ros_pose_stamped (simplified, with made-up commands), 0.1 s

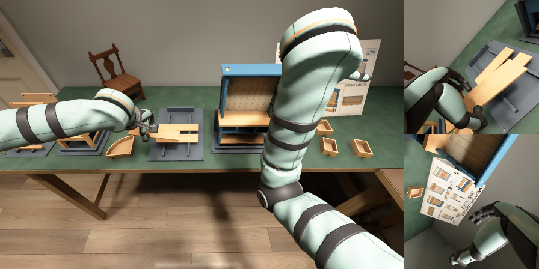R 502 -288 350, 11 -95 -28, 97 17 -19, 67, tips 13 -1 104, 18 77 106, 3 80 105. L 550 162 112, 0 -3 -100, -100 5 -1, 20, tips 14 -16 91, 14 -60 92, 5 -37 53. Base. Camera 183 1 522, 66 -1 -75, -1 -100 0
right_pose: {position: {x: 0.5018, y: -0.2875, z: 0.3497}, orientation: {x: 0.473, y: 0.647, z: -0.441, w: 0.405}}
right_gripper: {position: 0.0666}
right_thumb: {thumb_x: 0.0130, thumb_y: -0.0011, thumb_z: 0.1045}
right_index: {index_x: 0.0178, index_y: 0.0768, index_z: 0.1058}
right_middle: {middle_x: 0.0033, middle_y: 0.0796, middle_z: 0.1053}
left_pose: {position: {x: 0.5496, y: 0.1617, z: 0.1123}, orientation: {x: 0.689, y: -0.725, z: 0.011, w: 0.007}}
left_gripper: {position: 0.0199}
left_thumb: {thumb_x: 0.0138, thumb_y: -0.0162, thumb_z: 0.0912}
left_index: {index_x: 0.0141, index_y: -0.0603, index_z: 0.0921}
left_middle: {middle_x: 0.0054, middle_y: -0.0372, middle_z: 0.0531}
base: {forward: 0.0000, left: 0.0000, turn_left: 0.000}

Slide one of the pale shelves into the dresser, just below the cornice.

right_pose: {position: {x: 0.4986, y: -0.2758, z: 0.3397}, orientation: {x: 0.369, y: 0.632, z: -0.525, w: 0.435}}
right_gripper: {position: 0.0479}
right_thumb: {thumb_x: 0.0130, thumb_y: 0.0110, thumb_z: 0.1045}
right_index: {index_x: 0.0178, index_y: 0.0681, index_z: 0.1054}
right_middle: {middle_x: 0.0033, middle_y: 0.0676, middle_z: 0.1053}
left_pose: {position: {x: 0.5485, y: 0.1535, z: 0.1633}, orientation: {x: 0.690, y: -0.723, z: 0.024, w: 0.020}}
left_gripper: {position: 0.0050}
left_thumb: {thumb_x: 0.0139, thumb_y: -0.0262, thumb_z: 0.0880}
left_index: {index_x: 0.0158, index_y: -0.0494, index_z: 0.0880}
left_middle: {middle_x: 0.0054, middle_y: -0.0367, middle_z: 0.0538}
base: {forward: -0.0001, left: 0.0000, turn_left: 0.000}
